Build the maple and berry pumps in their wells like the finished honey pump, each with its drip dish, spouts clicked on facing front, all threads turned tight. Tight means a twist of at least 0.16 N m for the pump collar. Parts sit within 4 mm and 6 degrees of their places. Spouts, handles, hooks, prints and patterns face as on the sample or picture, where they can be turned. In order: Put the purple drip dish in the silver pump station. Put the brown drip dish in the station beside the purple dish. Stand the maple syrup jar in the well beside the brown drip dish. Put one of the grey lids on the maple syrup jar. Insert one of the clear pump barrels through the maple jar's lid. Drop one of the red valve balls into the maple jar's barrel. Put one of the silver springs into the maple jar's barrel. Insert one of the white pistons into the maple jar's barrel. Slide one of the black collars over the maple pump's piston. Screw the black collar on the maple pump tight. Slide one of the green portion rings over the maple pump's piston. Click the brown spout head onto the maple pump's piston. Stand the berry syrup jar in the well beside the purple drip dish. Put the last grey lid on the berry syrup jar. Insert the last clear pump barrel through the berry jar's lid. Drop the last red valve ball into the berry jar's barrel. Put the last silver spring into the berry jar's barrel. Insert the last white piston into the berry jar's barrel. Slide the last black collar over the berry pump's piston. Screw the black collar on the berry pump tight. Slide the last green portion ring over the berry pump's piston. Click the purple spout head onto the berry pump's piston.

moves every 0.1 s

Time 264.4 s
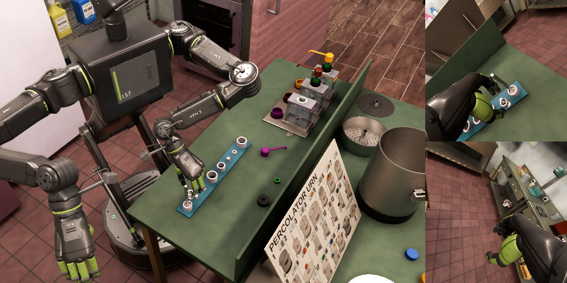C547 R429702346500600500530500405050t515514624i521579625m504580625r488580622l473582609e352664400 L479749434501600499424502565039t515480625i524427625m506426625r490460566l479461560e524676482

hold
L500505502t500497499i500501500
L500511502t500492499i499503500m500503500r500500499l500500498
L500514501t500498500i500501500m500501500r499500500l500500499
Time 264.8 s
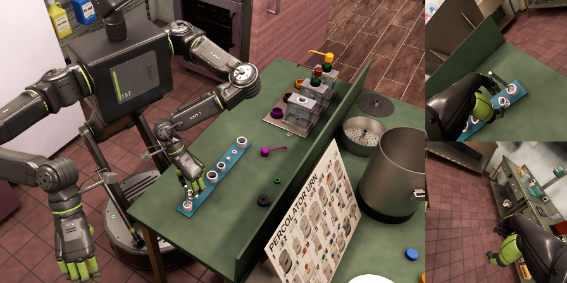C547 R429702346500600500530500405050t515514624i521579625m504580625r488580622l473582609e352664400 L479752434501600499424502565035t515477624i524428625m506427625r490460566l479461559e524678482

L500514501t500495500i500503500m500502500r500500499
L500512502t500501500i500501500r500500501l500500501
L500509502t500495499i500503499m500503499r500500499l501500500
L500505501t500501500i500501500m500502500r500500501l500500501
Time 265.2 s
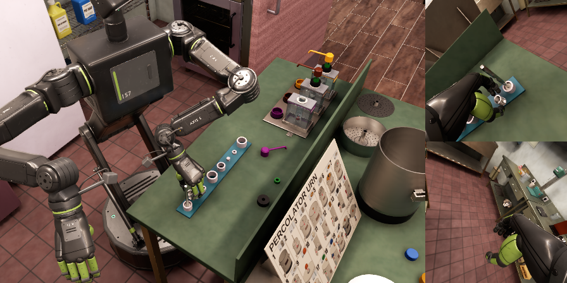C547 R429702346500600500530500405050t515514624i521579625m504580625r488580622l473582609e352664400 L479758434501600499424502565030t515474624i524431625m506429625r490460566l479461559e523682481

hold
Lm500500501
Lt500497500i500504500m500503501
Li500505500m500504501
